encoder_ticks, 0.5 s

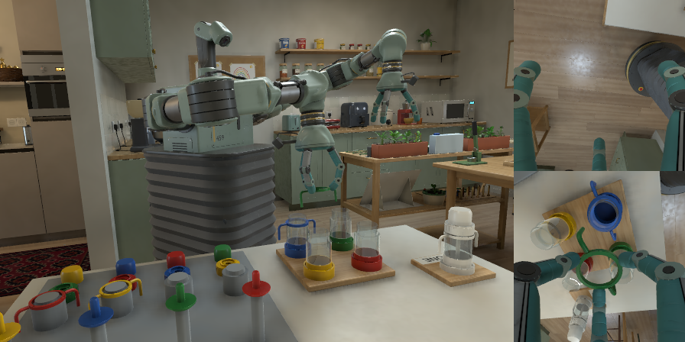R joints 92 27 -85 108 -136 122 127, 481 -101 188, 12 -8 -99, -4 100 -9, 53, tips 0 -35 146, 30 17 146, -30 17 146. L joints 118 47 -100 81 -120 129 -103, 526 340 336, 0 0 -100, 0 -100 0, 142, tips 0 82 147, 71 -41 147, -71 -41 147. Torso joints 320. Base. Camera 858 -842 373, -60 78 -17, 80 60 -4
3096,2350,1078,3282,501,3433,3489,53,0,-35,146,30,17,146,-30,17,146,3387,2586,907,2969,687,3517,881,142,0,82,147,71,-41,147,-71,-41,147,320,0,0,2048

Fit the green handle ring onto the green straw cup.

3045,2216,1050,3148,438,3404,3561,38,0,-25,143,17,10,141,-17,9,141,3387,2586,908,2970,687,3517,883,142,0,82,147,71,-41,147,-71,-41,147,320,0,0,2048
